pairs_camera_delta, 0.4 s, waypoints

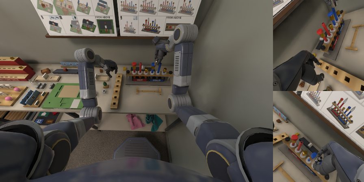R 131 -192 584, -10 58 81, -19 -81 56, 11, tips 15 27 124, 17 61 126, 7 45 63, -10 42 56, -22 41 51. L -167 -120 653, 0 56 83, -60 67 -45, 19, tips 14 -23 124, 15 -71 126, 6 -44 74, -10 -40 66, -21 -39 59. Base. Camera 610, 0 -56 -83

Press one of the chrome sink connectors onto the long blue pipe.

R: position x=+36 y=-23 z=+17 rotation rx=+0.4 ry=+1.4 rz=+2.1 grip=-11 thumb thumb_x=+2 thumb_y=+17 thumb_z=-5 index index_x=+2 index_y=-17 index_z=-6 middle middle_x=+0 middle_y=+0 middle_z=+0 ring ring_x=+0 ring_y=+0 ring_z=+0 little little_x=+0 little_y=+0 little_z=+0 | L: position x=+0 y=+0 z=+0 grip=+1 thumb thumb_x=+0 thumb_y=+0 thumb_z=+0 index index_x=+0 index_y=+0 index_z=+0 middle middle_x=+0 middle_y=+0 middle_z=+0 ring ring_x=+0 ring_y=+0 ring_z=+0 little little_x=+0 little_y=+0 little_z=+0 | base forward=+0 left=+0 turn_left=+0.0
